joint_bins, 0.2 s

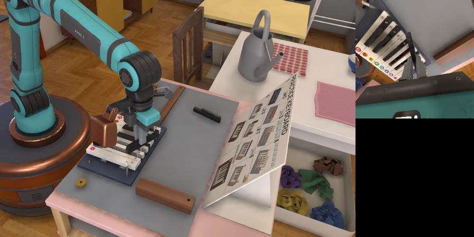R joints 14 16 84 0 79 94, 800 -184 117, 0 0 -100, 95 -31 0, 9. Camera 1153 -713 731, -32 70 -64, 88 47 8

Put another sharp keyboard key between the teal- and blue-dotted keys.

129 121 138 128 124 199 1
